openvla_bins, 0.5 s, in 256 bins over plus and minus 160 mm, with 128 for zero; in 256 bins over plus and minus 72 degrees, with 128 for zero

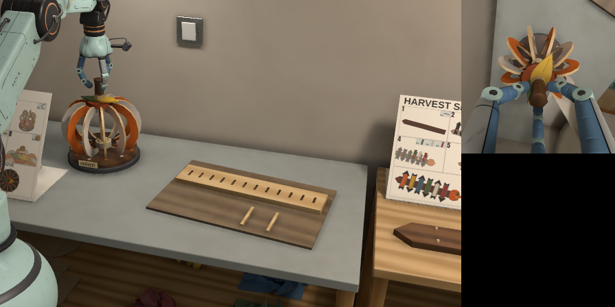R -392 -208 1667, -3 89 46, -44 40 -80, 34, tips 0 -25 147, 22 13 146, -22 12 147. Base. Camera 831, 3 -89 -45

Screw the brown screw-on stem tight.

128 128 128 128 128 128 40 128 131 128 126 126 128 132 126 128 128 128 128
